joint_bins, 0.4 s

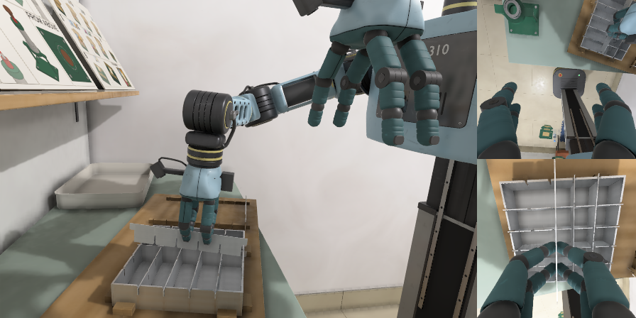R joints 67 17 -77 82 -116 92 -10, 505 -41 100, 6 -3 -100, -32 -95 1, 0, tips 19 -6 130, 19 5 131, -19 5 130, -19 -6 130. L joints 107 54 -81 124 -69 103 -17, 359 170 329, 0 0 -100, 0 -100 0, 112, tips 19 66 131, 19 -66 131, -19 -66 131, -19 66 131. Torso joints 730. Base. Camera 567 438 354, -26 -94 -22, -97 25 5

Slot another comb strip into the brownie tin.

127 127 127 127 127 126 128 0 128 128 128 128 128 128 128 128 128 128 128 128 128 128 128 128 128 128 128 255 128 128 128 128 128 128 128 128 128 128 128 128 128 128 128 128
